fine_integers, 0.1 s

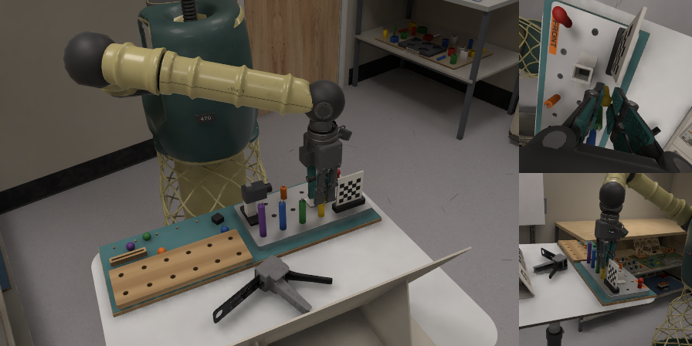R 694 226 97, 2 0 -100, 97 22 2, 15. Camera 1524 -30 785, -80 11 -59, 18 98 -6
69424,22642,9656,19517,24459,147,1546

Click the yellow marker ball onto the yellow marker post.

69431,22629,8718,19510,24461,99,764
